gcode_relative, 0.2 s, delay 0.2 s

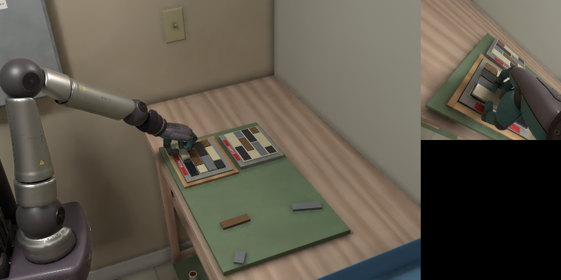R 465 271 42, 9 4 -99, 98 16 10, 11, tips 18 29 107, 18 64 108, 7 45 63, -10 42 56, -22 42 51. Base. Camera 344 -1052 969, 13 82 -56, 98 -20 -7

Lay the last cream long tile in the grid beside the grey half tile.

G91 G1 X-0.7 Y0.8 Z-2.5 A0.0 B0.0 C0.0 S0.0
